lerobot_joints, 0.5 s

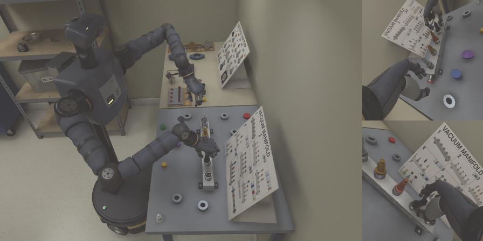R joints 66 31 -66 93 54 -66 25, 616 -72 113, 3 1 -100, 85 53 3, 32, tips 15 23 124, 23 71 126, 7 70 125, -10 41 65, -22 40 58. L joints 96 72 -100 129 68 -54 35, 458 219 154, 0 0 -100, -87 49 0, 32, tips 15 -23 124, 24 -70 126, 7 -70 125, -10 -40 66, -22 -39 60. Torso joints 713. Base. Camera 833 -791 1062, -30 65 -69, 93 35 -7
{"right_j1.pos": 66.1, "right_j2.pos": 31.5, "right_j3.pos": -66.4, "right_j4.pos": 93.0, "right_j5.pos": 53.6, "right_j6.pos": -65.7, "right_j7.pos": 25.4, "right_grip.pos": 33, "right_thumb_x.pos": 15.1, "right_thumb_y.pos": 23.4, "right_thumb_z.pos": 124.1, "right_index_x.pos": 23.4, "right_index_y.pos": 70.6, "right_index_z.pos": 125.7, "right_middle_x.pos": 6.5, "right_middle_y.pos": 70.0, "right_middle_z.pos": 125.1, "right_ring_x.pos": -9.9, "right_ring_y.pos": 40.6, "right_ring_z.pos": 65.2, "right_little_x.pos": -21.8, "right_little_y.pos": 39.5, "right_little_z.pos": 58.5, "left_j1.pos": 95.9, "left_j2.pos": 72.0, "left_j3.pos": -99.7, "left_j4.pos": 129.4, "left_j5.pos": 68.4, "left_j6.pos": -53.8, "left_j7.pos": 35.2, "left_grip.pos": 33, "left_thumb_x.pos": 15.0, "left_thumb_y.pos": -23.1, "left_thumb_z.pos": 124.3, "left_index_x.pos": 24.2, "left_index_y.pos": -70.3, "left_index_z.pos": 125.6, "left_middle_x.pos": 6.8, "left_middle_y.pos": -70.2, "left_middle_z.pos": 125.3, "left_ring_x.pos": -10.2, "left_ring_y.pos": -39.9, "left_ring_z.pos": 65.8, "left_little_x.pos": -21.5, "left_little_y.pos": -39.2, "left_little_z.pos": 59.5, "t1.pos": 713.3, "forward.pos": 0.0, "left.pos": 0.0, "turn_left.pos": 0.0}

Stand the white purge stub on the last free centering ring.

{"right_j1.pos": 69.2, "right_j2.pos": 36.6, "right_j3.pos": -62.6, "right_j4.pos": 98.1, "right_j5.pos": 59.4, "right_j6.pos": -70.7, "right_j7.pos": 23.8, "right_grip.pos": 33, "right_thumb_x.pos": 15.3, "right_thumb_y.pos": 23.5, "right_thumb_z.pos": 124.2, "right_index_x.pos": 23.4, "right_index_y.pos": 70.5, "right_index_z.pos": 125.7, "right_middle_x.pos": 6.5, "right_middle_y.pos": 70.1, "right_middle_z.pos": 125.1, "right_ring_x.pos": -9.9, "right_ring_y.pos": 40.6, "right_ring_z.pos": 66.1, "right_little_x.pos": -21.6, "right_little_y.pos": 39.5, "right_little_z.pos": 58.5, "left_j1.pos": 95.9, "left_j2.pos": 71.9, "left_j3.pos": -99.7, "left_j4.pos": 129.5, "left_j5.pos": 68.4, "left_j6.pos": -53.9, "left_j7.pos": 35.4, "left_grip.pos": 34, "left_thumb_x.pos": 15.0, "left_thumb_y.pos": -22.8, "left_thumb_z.pos": 124.1, "left_index_x.pos": 24.2, "left_index_y.pos": -70.3, "left_index_z.pos": 125.5, "left_middle_x.pos": 6.8, "left_middle_y.pos": -70.3, "left_middle_z.pos": 125.2, "left_ring_x.pos": -10.3, "left_ring_y.pos": -39.9, "left_ring_z.pos": 65.7, "left_little_x.pos": -20.8, "left_little_y.pos": -39.3, "left_little_z.pos": 59.0, "t1.pos": 713.2, "forward.pos": 0.0, "left.pos": 0.0, "turn_left.pos": 0.0}
